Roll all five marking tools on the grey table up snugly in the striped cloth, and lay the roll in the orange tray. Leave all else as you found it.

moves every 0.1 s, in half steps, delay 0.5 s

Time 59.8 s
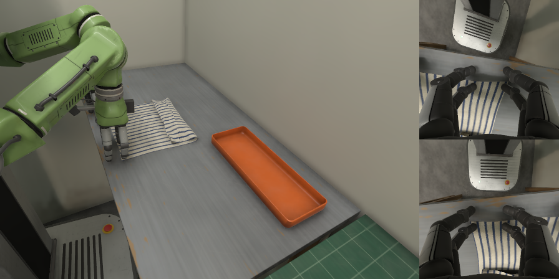C538 R447608374492600496458500591048t518468647i518532647m482532646r482468646e419561309 L425608414493600495440500580048t518532647i518468646m482468647r482532647e355562410

Rt500509498i500488497m500487497r500513497 Lt500490498i500513497m500514497r500487497
Rt500501500i500499500m500500501r500501500 L503502497t500497500i500503500m500502500r500498500
R499504501t500502500i500498500m500498500r500501500 Lt500494499i500510498m500509498r500491498
Rt500507499i500491499m500491499r500509499 L500500497t500502502i500497502m500496502r500503502
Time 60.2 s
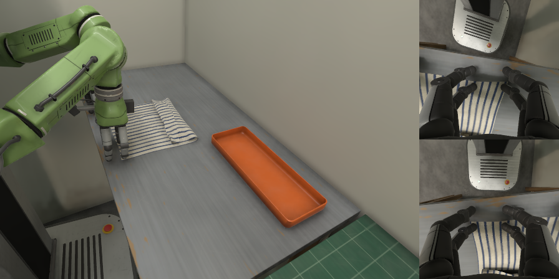C538 R447608374493600497458500591045t518470647i518531646m482531646r482469646e419562309 L425608414493600495440500580044t518530646i518470646m482470646r482530646e355562410

R499504501t500502500i500498501m500499501r500502501 L500500497t500501501i500499501m500498502
R499504501t500505499i500494499m500494499r500507499 Lt500499500i500500501m500500501r500500501
R499504501t500498501i500502501m500503501r500497501 L503502497t500499500i500500501m500499501r500501501
R499504501t500500501i500499500m500500501r500500501 Lt500496499i500504499m500503499r500497499
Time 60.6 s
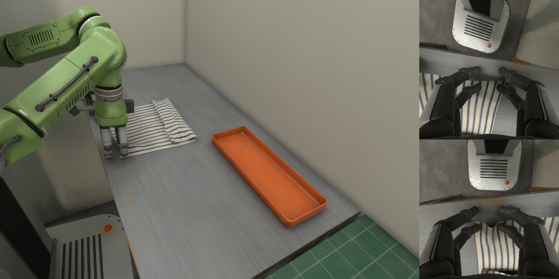C538 R447609375493600496458500591035t518474646i518525645m482525645r482475645e419562309 L426609413493600495440500580032t518524646i518477645m482477645r482523645e355562410

R497504503t500505499i500491498m500493499r500507499 Lt500491497i500512496m500512496r500488496
Rt500502501i500499501m500500502r500500502 L500502497t500484494i500523491m500522491r500477491
R499504501t500505498i500493498m500495499r500506499 L501500496t500479491i500530486m500530486r500470486
R499502501t500498501i500503502m500504502r500497502 Lt500506503i500494504m500493504r500507504
